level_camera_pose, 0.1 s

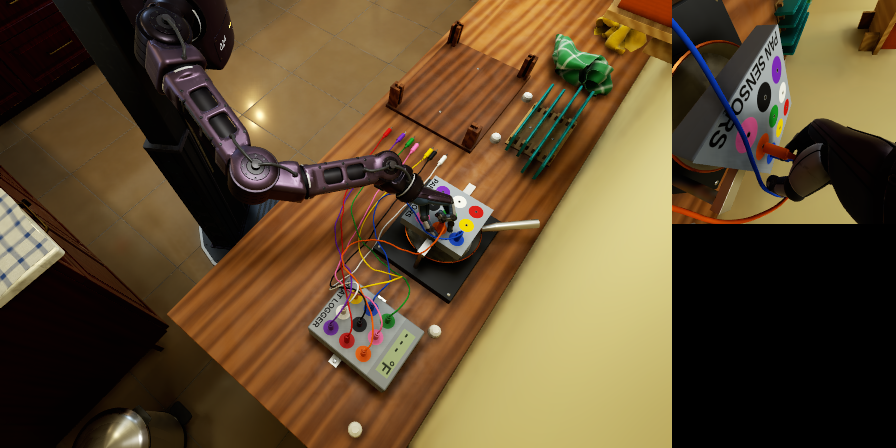R 223 781 387, 29 64 -72, 93 -1 37, 13, tips 13 22 104, 13 57 105, 5 37 61, -8 34 55, -18 33 50. Base. Camera 942, -1 89 46, 100 2 0
R556695347529564428593499537013t500500500i500500500m500500500r500500500l500500500 B500500500

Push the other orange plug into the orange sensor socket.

R556699347528564428593501537013t499499500m499500503
